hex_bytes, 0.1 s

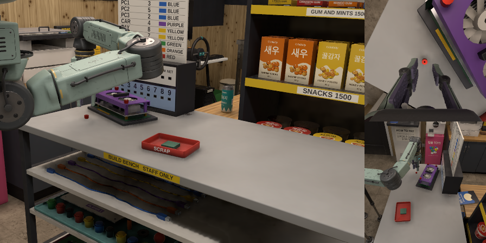R -318 335 1342, 0 100 1, 100 0 6, 31. Base. Camera 400, 1 29 96, 100 -4 0

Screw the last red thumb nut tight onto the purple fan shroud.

7FF80080E8157F27D5BE0800800800
